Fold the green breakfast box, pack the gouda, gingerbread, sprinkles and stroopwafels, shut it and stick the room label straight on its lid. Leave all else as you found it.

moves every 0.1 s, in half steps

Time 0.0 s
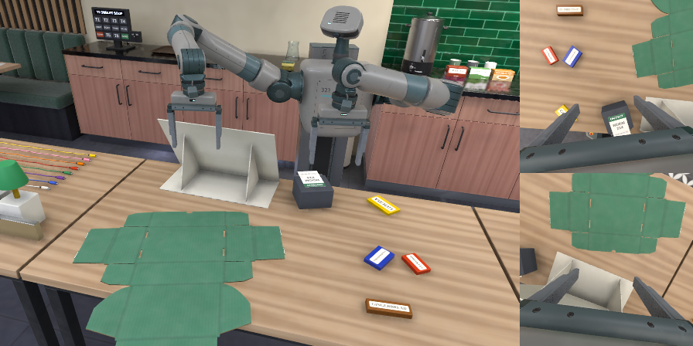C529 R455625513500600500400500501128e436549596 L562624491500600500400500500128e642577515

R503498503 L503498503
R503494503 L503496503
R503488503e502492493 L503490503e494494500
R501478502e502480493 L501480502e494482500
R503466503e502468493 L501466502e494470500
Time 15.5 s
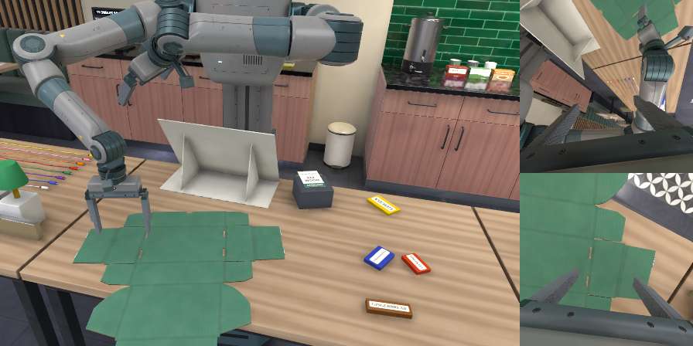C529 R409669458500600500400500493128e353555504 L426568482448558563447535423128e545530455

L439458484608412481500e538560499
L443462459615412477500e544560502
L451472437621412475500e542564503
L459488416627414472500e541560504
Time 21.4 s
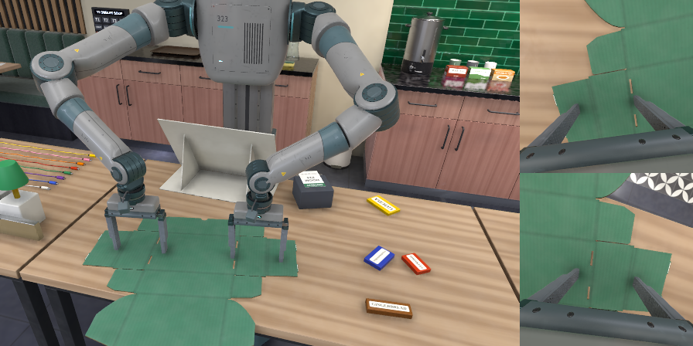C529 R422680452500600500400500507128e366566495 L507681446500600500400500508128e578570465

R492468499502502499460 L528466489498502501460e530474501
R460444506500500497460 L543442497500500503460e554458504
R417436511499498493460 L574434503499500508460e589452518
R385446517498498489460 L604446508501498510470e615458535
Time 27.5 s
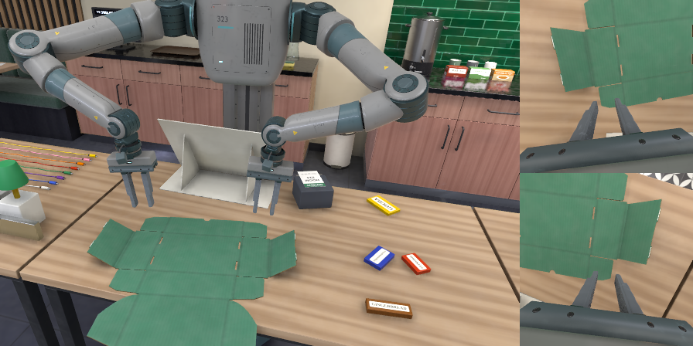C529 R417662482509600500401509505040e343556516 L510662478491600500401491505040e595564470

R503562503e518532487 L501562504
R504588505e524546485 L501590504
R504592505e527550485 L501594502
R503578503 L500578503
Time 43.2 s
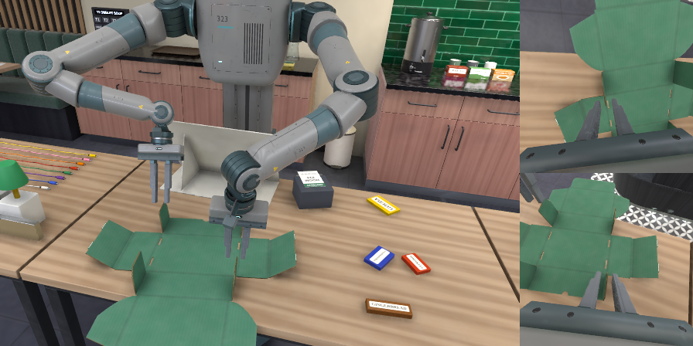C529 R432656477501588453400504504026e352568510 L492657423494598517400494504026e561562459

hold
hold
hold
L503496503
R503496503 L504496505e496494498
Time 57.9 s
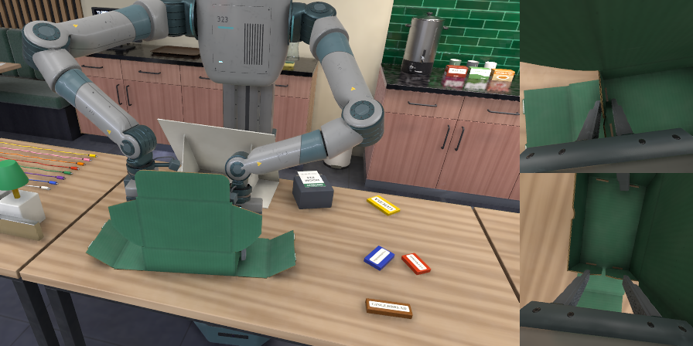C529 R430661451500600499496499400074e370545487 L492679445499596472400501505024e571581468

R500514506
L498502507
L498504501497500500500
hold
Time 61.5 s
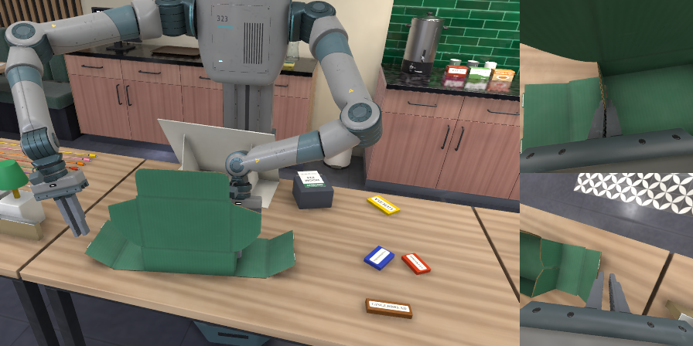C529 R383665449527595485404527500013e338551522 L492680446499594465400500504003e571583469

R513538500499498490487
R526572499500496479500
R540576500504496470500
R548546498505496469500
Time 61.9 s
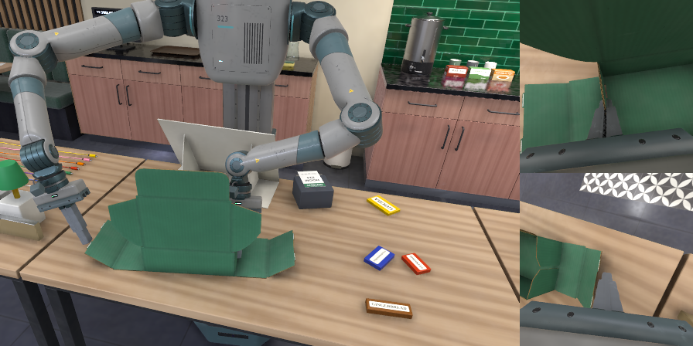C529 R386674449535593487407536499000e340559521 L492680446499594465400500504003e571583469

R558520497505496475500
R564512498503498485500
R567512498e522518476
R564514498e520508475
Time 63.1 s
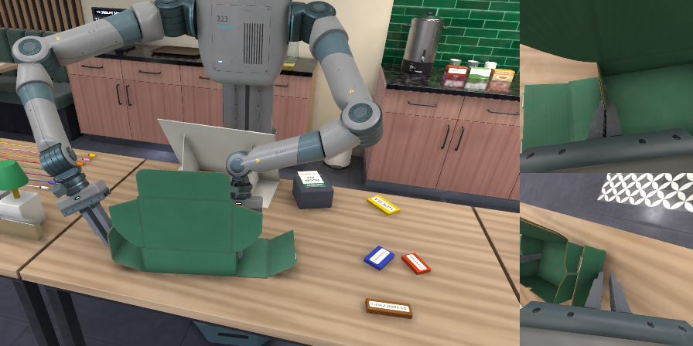C529 R406670447546587481411545494015e342559519 L492680446499594465400500504003e571583469

R546442486478498496500
R555454487478498493500
R566462485477496491500e500494497
R576468484477496488500e510498484
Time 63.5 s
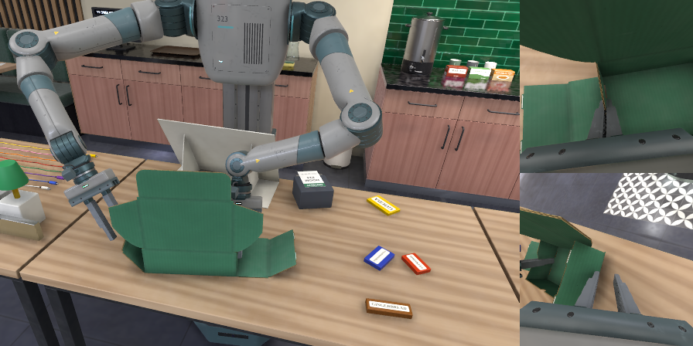C529 R413661445548583471412547487034e340556520 L492680446499594465400500503003e571583469

R590474485477496488500e516504476
R595480487480496489500e520516475
R583494489479496494500e518546493
R566508491479500500500e513576515
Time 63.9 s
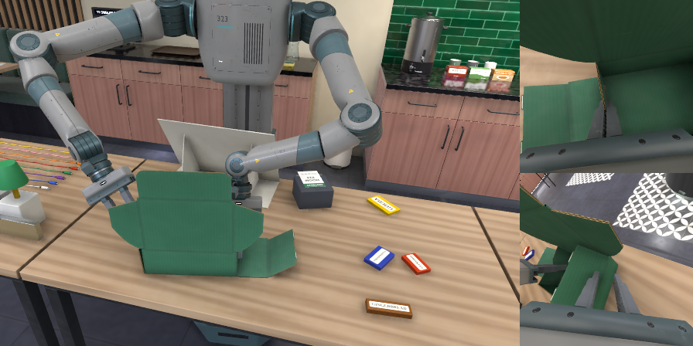C529 R427658442554575462416550479034e342558517 L492679446499594465400500503003e571583469

R540522494478506511500e510604542 L500516506
R527528495479512521500e516622552
R515536493478518530500
R504536489478524535500
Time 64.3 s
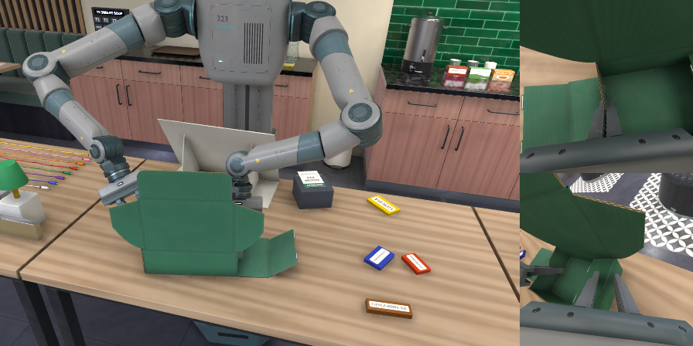C529 R433661441545575452411539477035e344575525 L492680446499594465400501503003e571583469

R497536487477528538500
R495534488477530538500
R495534488478530535500
R496532490478530535500
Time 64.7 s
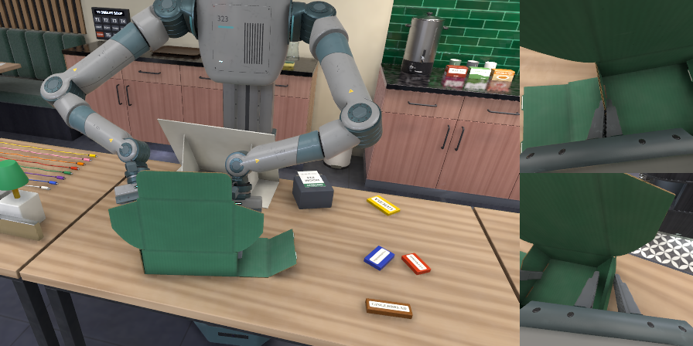C529 R433666440522574437403519488035e351591528 L492680446499594465400501503003e571583469

R496532493478530532500
R495532494479530531500
R489528496484522522500
R482520497490514516492
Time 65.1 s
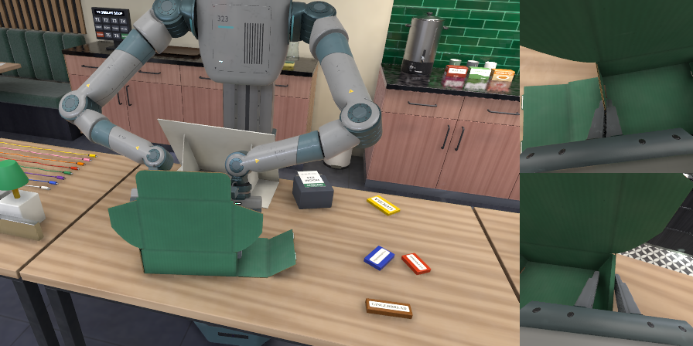C529 R433671438501568427400502501035e362603529 L492680446499594465400500503003e570583469

R475518493491506521500
R474516485491502529500
R483512486492500528500e526512481
R491506489494500521489
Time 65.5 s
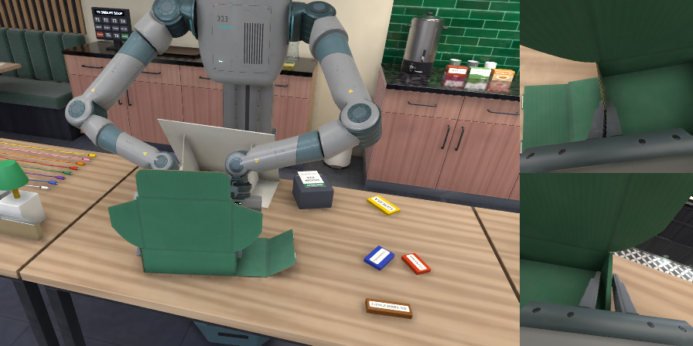C529 R430674437491564424401490504027e365606529 L492680447499594465400500503003e571584469

R493502495
R493502495
R493508492493502504500
R494514487487502503500
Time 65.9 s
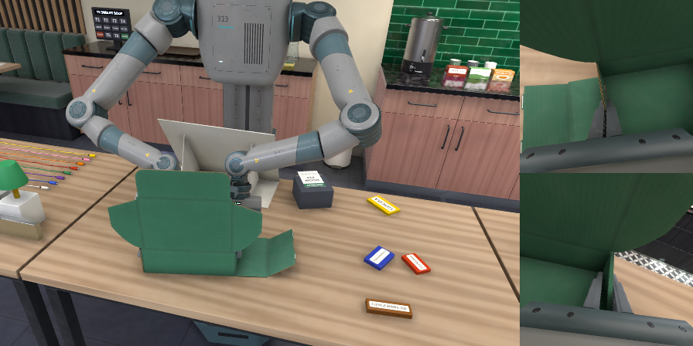C529 R430674436490563423401487503018e366606528 L492680446499594465400500503003e570584469

R494520484481500503500
R493526482480502504497
R494530484483502504497
R493532485483502504500
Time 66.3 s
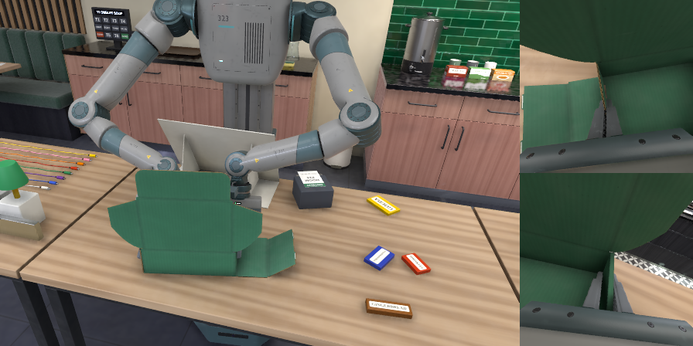C529 R430674436491559419401487502018e366608529 L492680446499594465400500503003e570584469

R494532484481502503500
hold
R493530485
hold
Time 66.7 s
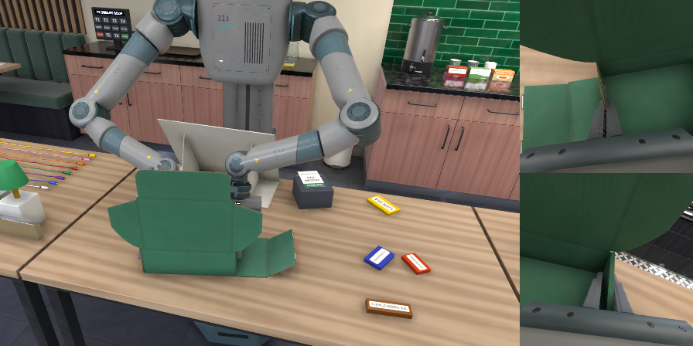C529 R430675435491558419401486502018e367608529 L492680446499594465400500503003e570584469

hold
hold
hold
hold
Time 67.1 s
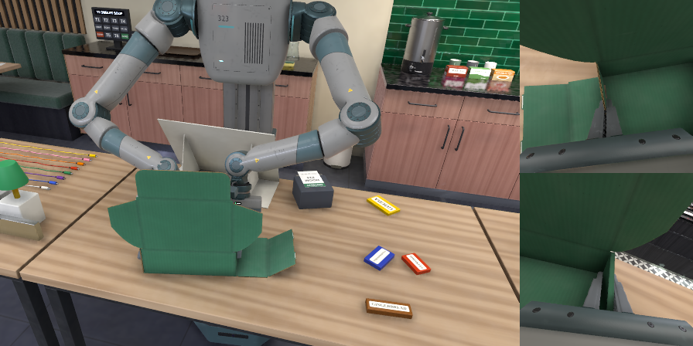C529 R430675435491558419401486501018e367608529 L492680446499594465400500503003e570584469

hold
hold
hold
hold
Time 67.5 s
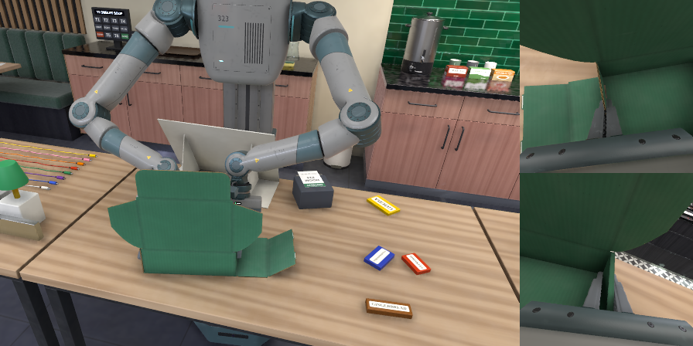C529 R430675435491558419401486501018e366608529 L492680446499594465400500503003e570584469

R493532482479504503500 L503502503502502499516
R493534482477504501500 L504484505
R494534481477504501500 L499442517503504503500
R489536491 L508396525503502503500e537442481
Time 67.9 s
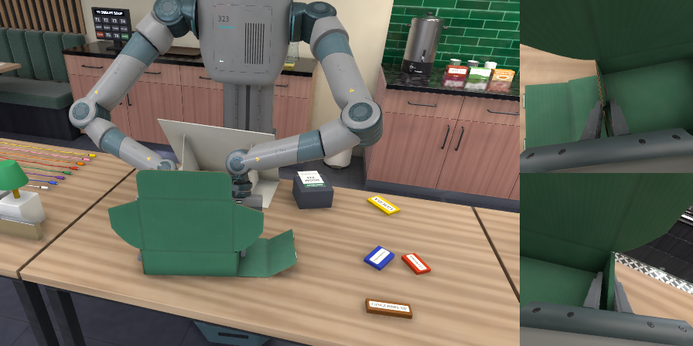C529 R430674433492556417401485500018e367608529 L492677447499594465400501504019e571583469

R488534505489508499500 L517366535504502505500e548426479
R488528513494510500500 L530366538505500506500e559426486
R489522518500508500500 L564404522509502511500e599434507
R491512521501506502500 L596446504513502515500e639444533
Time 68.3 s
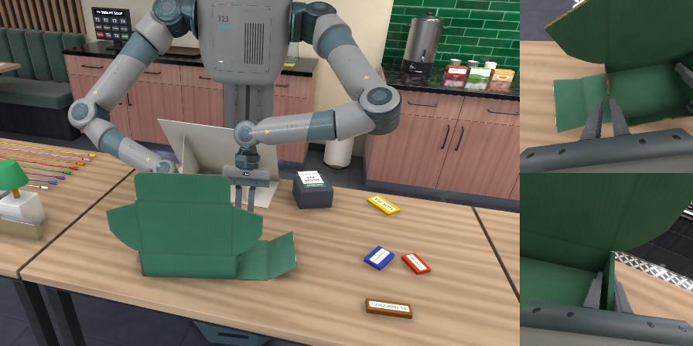C529 R430675432491558419401487501018e367607528 L496659452496594467400498504019e581571466

R493506517497502505500 L627482491517502520500e667452559
L642500483520502523500e673454578
L645512481518502524500e662456587
L641524476518504524500
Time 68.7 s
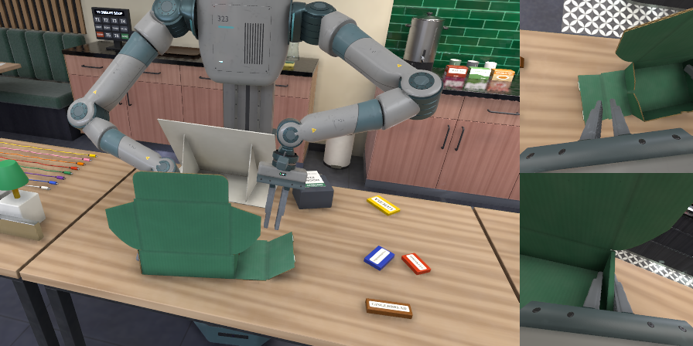C529 R429675435489561421401486503018e366607529 L518656450484596478401485505019e608563477

R498504504 L631548471515504521500
L617564467514502517500
L581554475509500511500
L544532486
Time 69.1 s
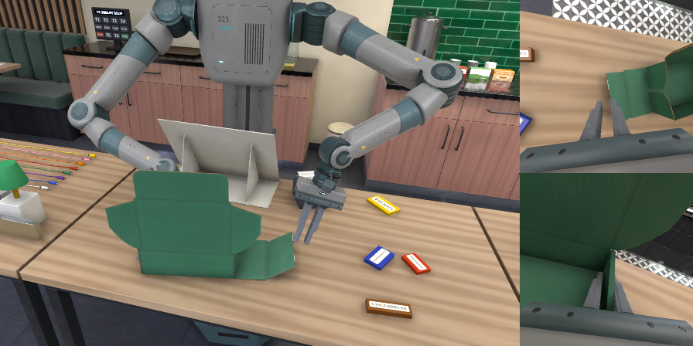C529 R429675435489560421401486503018e366608529 L538664445474595486404474505019e623561489

hold
hold
hold
hold
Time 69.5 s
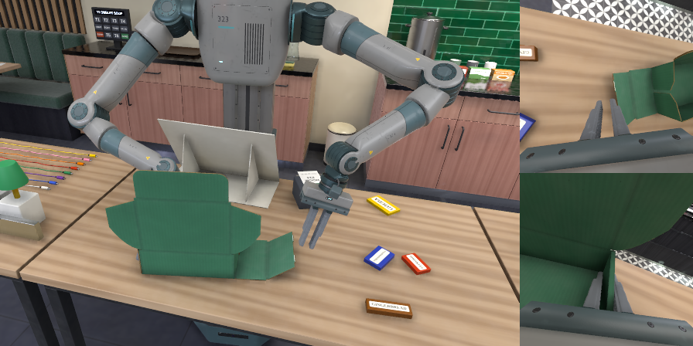C529 R429675435489560421401486503018e366608529 L540666444473595487404473505019e624561490

hold
hold
L497500503
hold
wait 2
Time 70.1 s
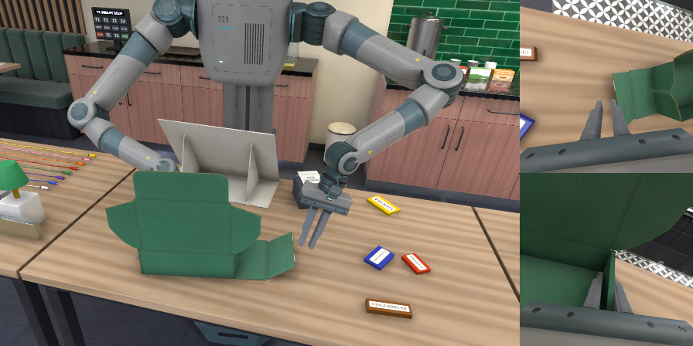C529 R429675435489560421401486503018e366608529 L540666445473595487404473505019e624561489

L480538489500504513481
L463572479501508523500e471540488
L450574479505508530500
L446546486505506530500
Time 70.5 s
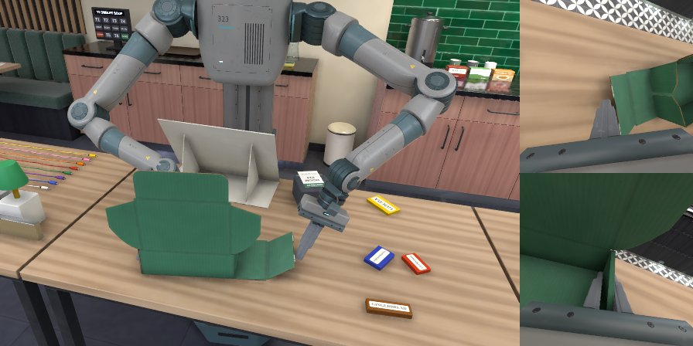C529 R429675435489560421401486503018e366607529 L534675442461592490408462508000e620566488

L441520496505502524500
L435512501
L435512504501500507500
L436512502
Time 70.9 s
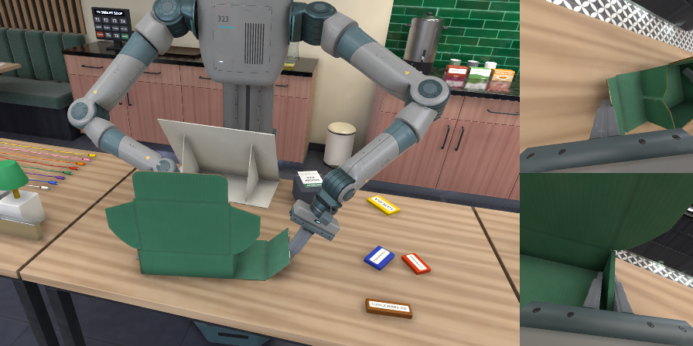C529 R428675435489561421401486503018e366607529 L525677441453588491412454507000e616571486

L446508505498500501500
L451506505497500500500e469512479
L463498503494500500500
L479470494492500499500
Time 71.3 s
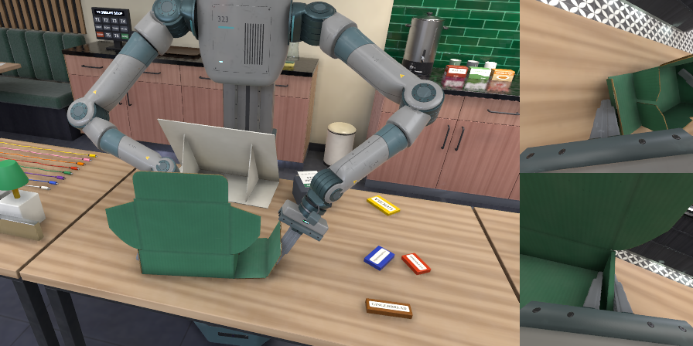C529 R429675435489561421401486503018e366607529 L518677441453588490412454508000e612573483

L482450497487500500500
L476440494483500502515
L469434492480500501500
L459436493479502503521
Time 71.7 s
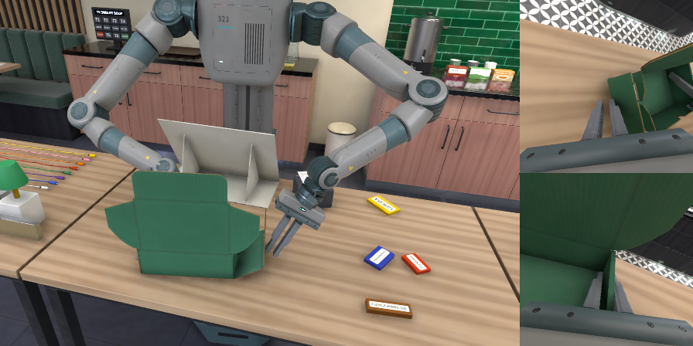C529 R428675435489561421401486503018e366607529 L515668440453587482412455512029e614571484

L454442490477502504500
L447454490475502508500
L437460488475502511500
L426468490476504512500e475534498
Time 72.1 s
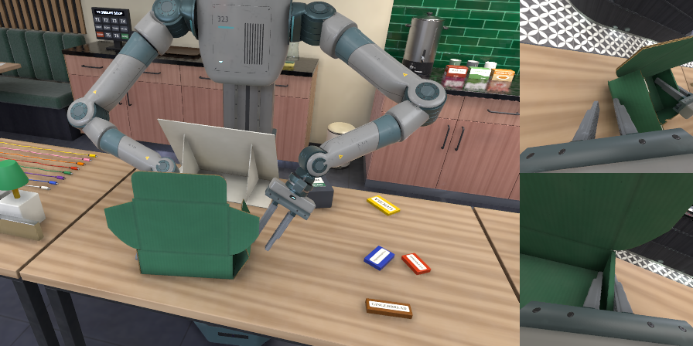C529 R428675435489561421401486503018e366607529 L506661439449581472414453520034e614573485

L413472491479504513500
L406478492481504511500
L418494494480502507500
L439508494477498501500
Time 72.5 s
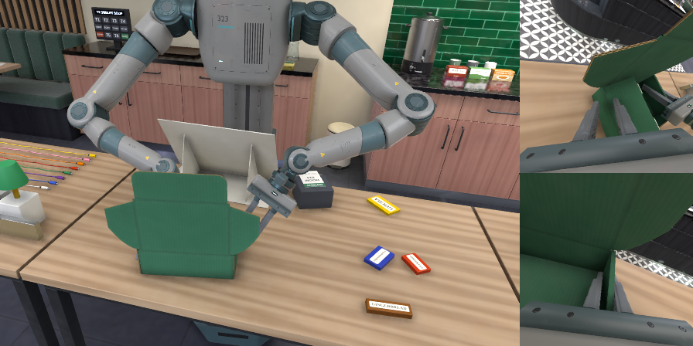C529 R428675435489561421401486503018e366607529 L492658437445575465417452527033e608580484

L464520495475492490500
L475528495476488481500
L485534495475482471500
L495536494477478467500e428560499
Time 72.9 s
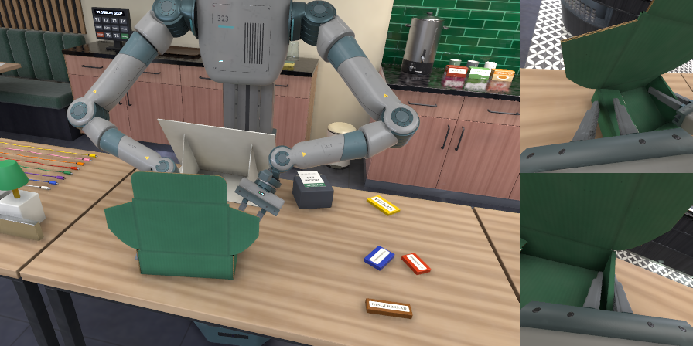C529 R428675435489561421401486503017e366607529 L488662436455575451411464527034e601590486

L499536493476474466500e419558496
L502534493476472466500
L503534492476472466500
L503532492477470467500
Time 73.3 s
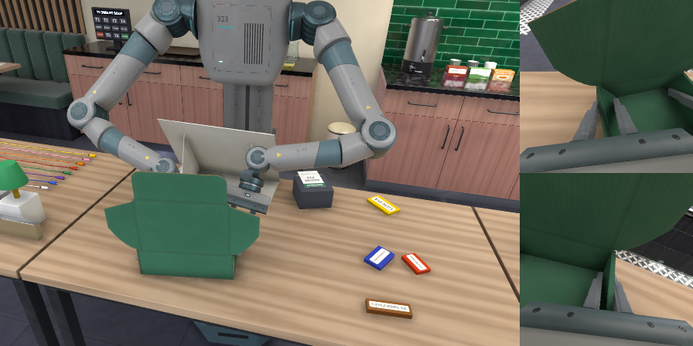C529 R428675435489561421401486503017e366607529 L488667435477573436403484517034e588600486

L503532492475470468500
L503532495478472471500
L510526496483480480500
L520520499491488487493
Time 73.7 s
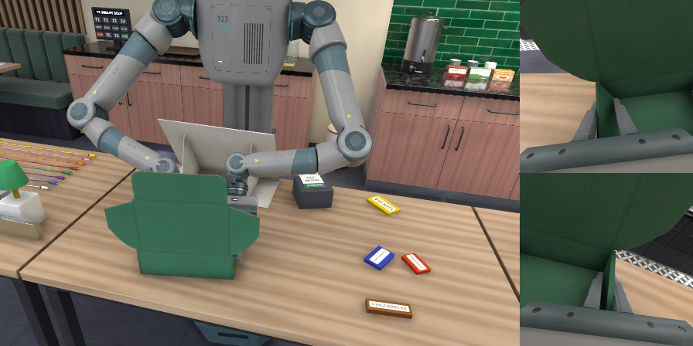C529 R428675435489561421401486503017e366607529 L488672434497567426400499504034e573608488

L526518491491496481500e479502497
L527516482489500472500
L521512482491500474500
L517510486494500481488
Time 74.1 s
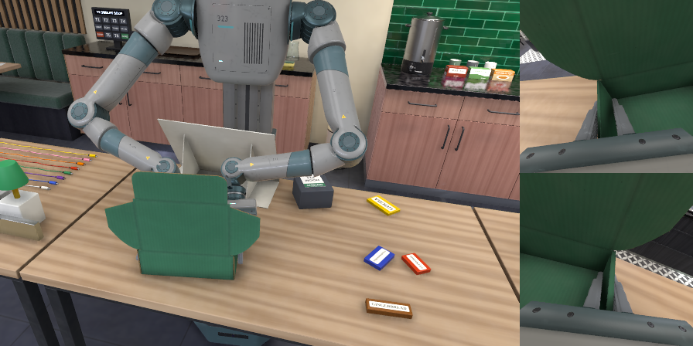C529 R429675435489561422401486503017e367607528 L490674433504563423401511504025e569609487

L512506490496498490500
L511506491
L509512487491494492500
L510516484485496495500
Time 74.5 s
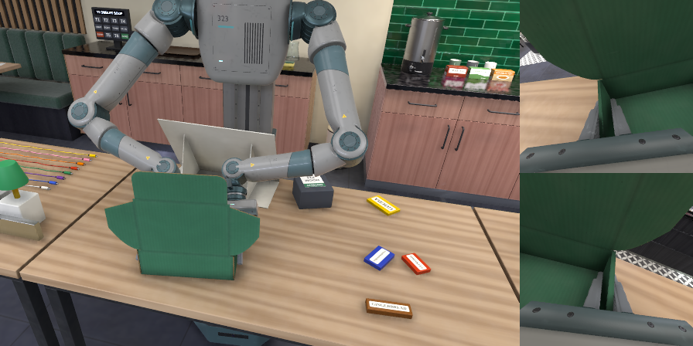C529 R429675435489561422401486503017e367607528 L491674432503563422401512505021e570608487

L507522481479496494493
L507528478475496495500
L506532479476496494500
L507534481479496494500
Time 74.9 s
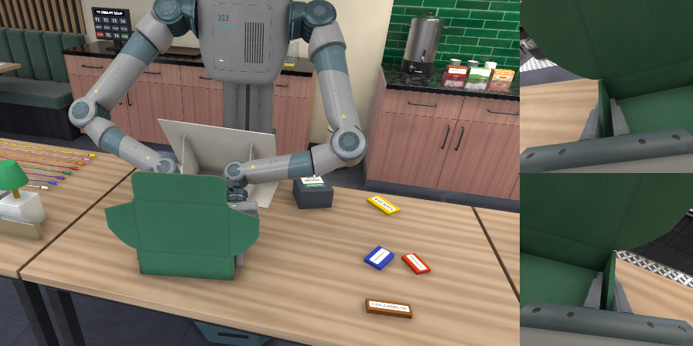C529 R428675435488561422401486504017e367607528 L491674431502558419401512506019e570609488

L507536481479494494500
L507536481480494496506
R504504499493496501500
hold
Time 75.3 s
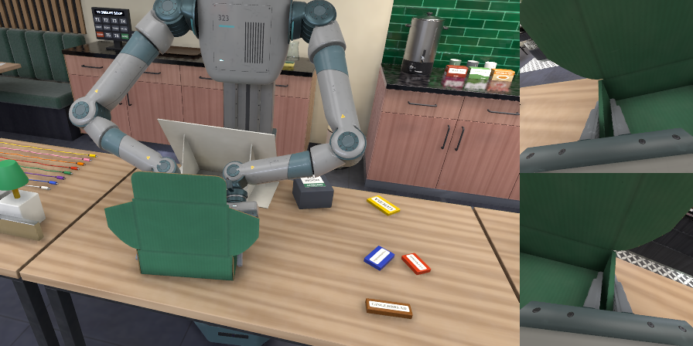C529 R428675435488561422401486504017e367607528 L491674431503558419401513505019e569609488

L506534482
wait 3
L506536479479496497500
L506538479476496497500
hold
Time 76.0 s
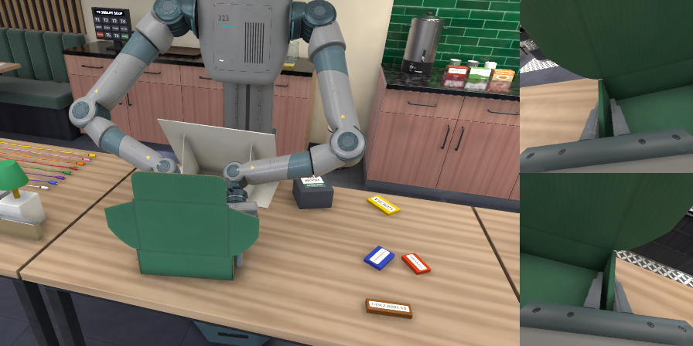C529 R428675435488561422401486504017e367607528 L491674431503558418401513506019e569610488

R503502497493498501519 L506538479476496497507
R499498493498500501500 L506532482482494497506
R495490488506506500500 L507526486489494496500e481512506
R494464500520508496500 L508520491495494497500
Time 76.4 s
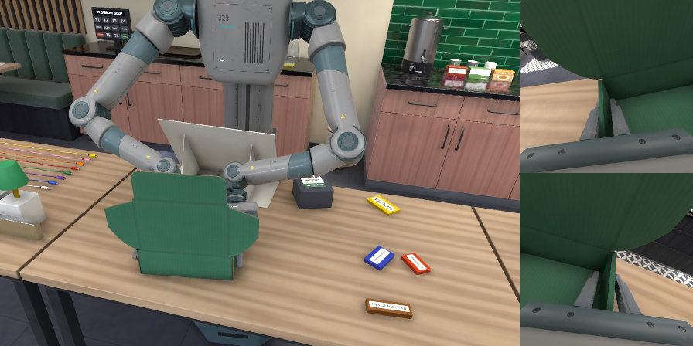C529 R428675435488562422401486504036e367607528 L491674431503558418401512506019e569610488

R499434517535508488500e470446465 L508514493499496496500
R504412539545504482500e458426460 L509512498500496494500
R509400550550502481500e456418456
R510396557552502481500e464420455 L508508501
